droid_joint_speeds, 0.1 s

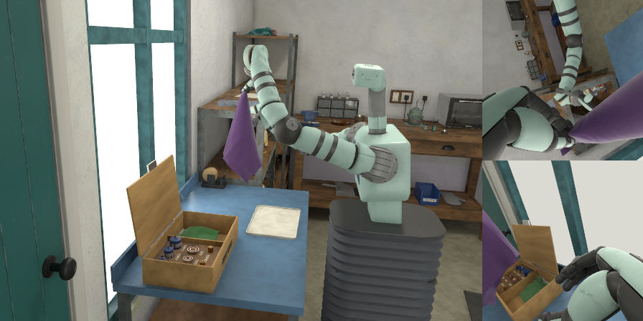R joints 57 45 -3 77 132 -100 56, 567 -199 335, -34 80 -50, 92 39 0, 39, tips 13 14 105, 18 65 106, 3 65 105. L joints 108 34 -26 63 132 -108 -46, 546 2 560, 67 -36 -65, 55 83 10, 0, tips 10 -38 104, 19 -39 105, 2 -40 107. Torso joints 241. Base. Camera 290 1589 758, 16 -95 -28, -98 -17 3

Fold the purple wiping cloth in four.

[0.11, -0.03, -0.04, -0.19, 0.13, -0.13, -0.09, 0.51, 0.000, 0.000, 0.000, 0.000, 0.000, 0.000, 0.000, 0.000, 0.000, -0.07, -0.02, 0.10, 0.07, 0.03, -0.03, -0.30, 1.00, 0.000, 0.000, 0.000, 0.000, 0.000, 0.000, 0.000, 0.000, 0.000, 0.000, 0.000, 0.000, 0.00]
